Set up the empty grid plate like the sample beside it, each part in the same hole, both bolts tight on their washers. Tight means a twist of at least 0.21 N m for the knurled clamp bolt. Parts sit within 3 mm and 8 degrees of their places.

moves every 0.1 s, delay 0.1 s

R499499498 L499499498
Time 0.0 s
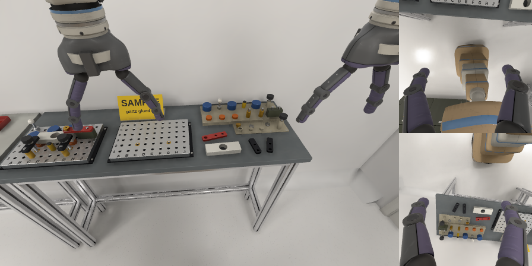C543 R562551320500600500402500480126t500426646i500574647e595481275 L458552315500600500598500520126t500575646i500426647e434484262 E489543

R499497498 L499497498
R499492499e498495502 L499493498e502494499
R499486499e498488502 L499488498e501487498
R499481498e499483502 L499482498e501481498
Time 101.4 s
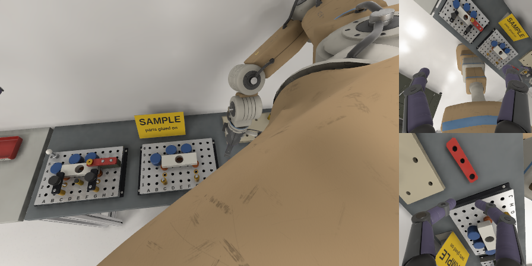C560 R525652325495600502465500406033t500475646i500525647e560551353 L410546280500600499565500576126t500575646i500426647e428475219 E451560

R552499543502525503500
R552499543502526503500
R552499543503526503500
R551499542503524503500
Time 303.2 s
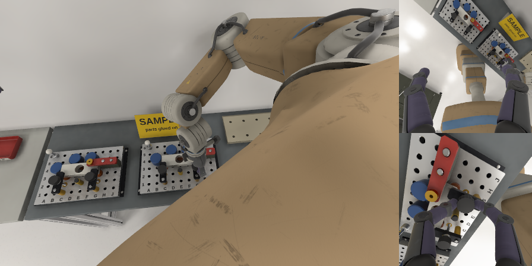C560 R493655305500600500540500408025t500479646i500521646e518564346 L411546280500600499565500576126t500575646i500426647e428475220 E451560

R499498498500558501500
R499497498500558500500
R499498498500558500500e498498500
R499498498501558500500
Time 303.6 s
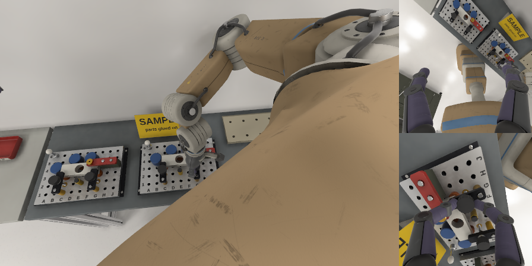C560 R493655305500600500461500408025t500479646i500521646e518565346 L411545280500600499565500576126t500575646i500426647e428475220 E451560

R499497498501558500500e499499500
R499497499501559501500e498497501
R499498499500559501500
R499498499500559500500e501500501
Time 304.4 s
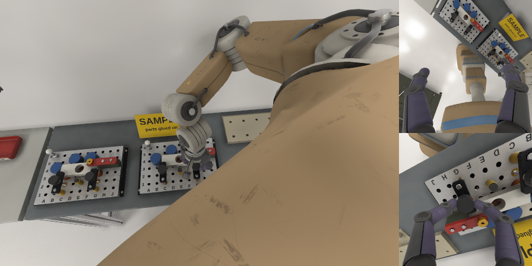C560 R493655305500600500408500540025t500479646i500521646e519566346 L411545280500600499565500576126t500575646i500426647e429475220 E451560

hold
hold
hold
hold
Rt500512496i500484494
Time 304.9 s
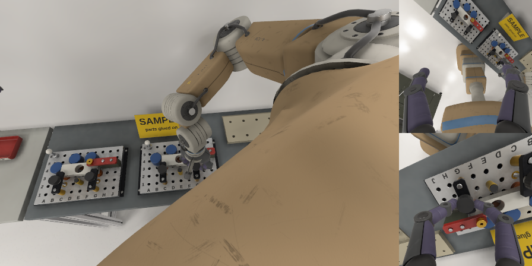C560 R493655305500600500404500528026t500479646i500521646e519566346 L411545280500600499565500576126t500575646i500426647e429475220 E451560

Rt500504499i500494498
Rt500499500i500501500
Rt500497500i500503500
Rt500496500i500505500
Rt500495500i500506500
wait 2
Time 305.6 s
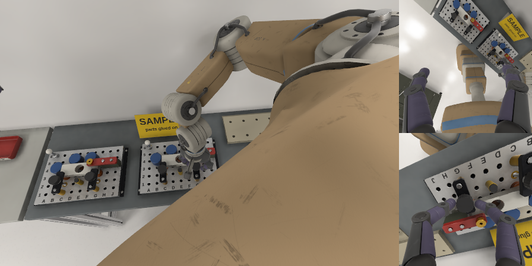C560 R493655305500600500404500528035t500474646i500525646e519566346 L411545280500600499565500576126t500575646i500426647e429475220 E451560

Ri500501500
R501498498
R501498498500498500500
R500498499500480500500
R500498499500460500500
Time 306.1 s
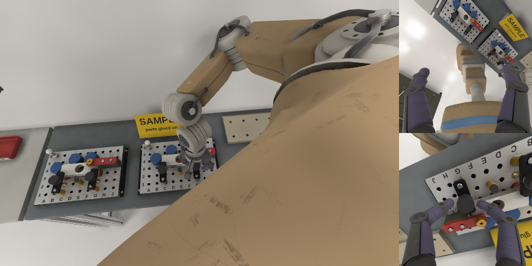C560 R493655305500600500404500527040t500471646i500528646e519566346 L411545280500600499565500576126t500575646i500426647e429475220 E451560

R500498498500448500500e493492502
R500499498500445500500
R500499499500443500500
R500498499500444500500
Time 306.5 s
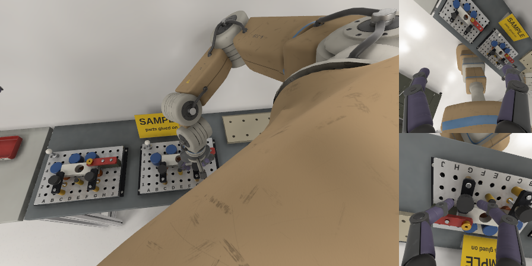C560 R493655305500600500407500464040t500471646i500528646e517563347 L411545280500600499565500576126t500575646i500426647e429475220 E451560

R500498499500445500500
R500499498500447500500e492492500
R500499499501464500500
R500498499501484500500
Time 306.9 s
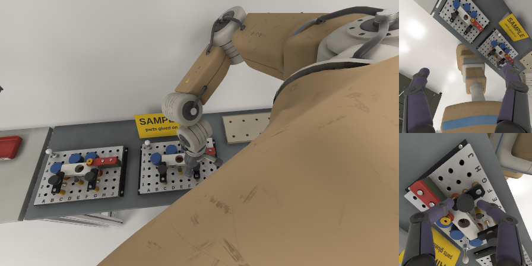C560 R493655305500600500459500409040t500471646i500528646e515561347 L411545280500600499565500576126t500575646i500426647e429475220 E451560

hold
hold
R501499498500500500500t500505500i500496500
Rt500506500i500495500
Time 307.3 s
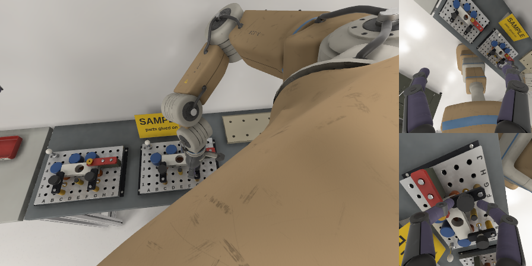C560 R493655305500600501472501404040t500471646i500528646e514560347 L411545280500600499565500576126t500575646i500426647e429475220 E451560

hold
Rt500506500i500495500
Rt500501500i500495500
hold
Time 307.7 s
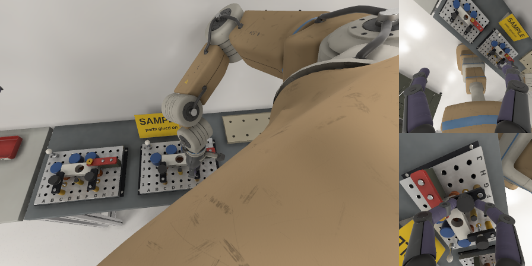C560 R493655305500600501472500404029t500477647i500523647e514560347 L411545280500600499565500576126t500575646i500426647e429475220 E451560

Rt500506498i500494498
Rt500517494i500480492
Rt500526489i500468485
R500498499t500527487i500465481
Rt500527487i500464481
Rt500526488
R500498498500501500500
R500498498500506500500
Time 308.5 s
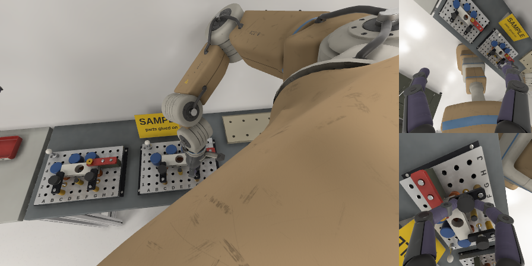C560 R493655305500600501472500404024t500480646i500521646e514560347 L411545280500600499565500576126t500575646i500426647e429475220 E451560

R500498498500512500500
R500498498500516500500
R500498498500518500500
R500498498500518500500
